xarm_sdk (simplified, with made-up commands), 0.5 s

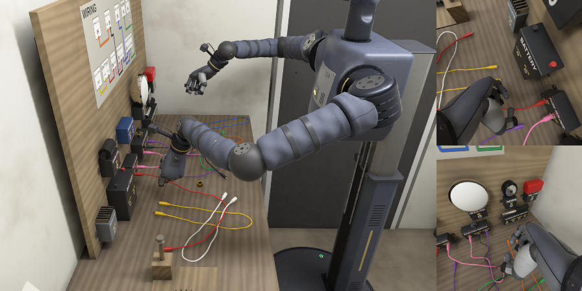R 523 -340 234, 26 47 -84, 69 -70 -17, 10, tips 18 29 107, 18 65 108, 6 43 75, -10 40 66, -21 39 60. L 628 -19 81, 41 -60 -69, -8 -77 63, 10, tips 18 -29 107, 18 -65 108, 7 -43 74, -10 -40 66, -21 -39 60. Base. Camera 465 983 781, -3 -86 -51, -100 3 1
right.set_servo_cartesian([522.9, -339.9, 234.1, -168.6, -30.7, 38.9])
right.set_gripper_position(92)
right.move_thumb(17.6, 28.9, 106.7)
right.move_index(17.7, 65.5, 107.6)
right.move_middle(6.2, 43.1, 74.5)
right.move_ring(-9.9, 40.2, 66.0)
right.move_little(-21.4, 38.7, 59.9)
left.set_servo_cartesian([628.2, -18.8, 81.5, 137.4, -21.3, 12.9])
left.set_gripper_position(89)
left.move_thumb(17.5, -29.2, 106.8)
left.move_index(17.7, -65.2, 107.7)
left.move_middle(6.5, -43.3, 74.1)
left.move_ring(-10.0, -40.0, 65.9)
left.move_little(-21.2, -38.9, 59.7)
base.move(0.0, 0.0, 0.0)

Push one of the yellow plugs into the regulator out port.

right.set_servo_cartesian([522.8, -339.7, 234.0, -168.7, -30.7, 38.9])
right.set_gripper_position(97)
right.move_thumb(17.6, 28.8, 106.7)
right.move_index(17.7, 65.1, 107.5)
right.move_middle(6.2, 42.8, 74.0)
right.move_ring(-9.9, 40.3, 66.1)
right.move_little(-21.2, 38.8, 59.9)
left.set_servo_cartesian([606.2, 21.3, 88.5, 158.1, -27.5, -0.4])
left.move_thumb(17.7, -28.2, 107.0)
left.move_index(17.6, -65.9, 107.7)
left.move_middle(6.5, -43.3, 74.3)
left.move_ring(-10.0, -40.0, 65.7)
left.move_little(-20.9, -38.8, 59.8)
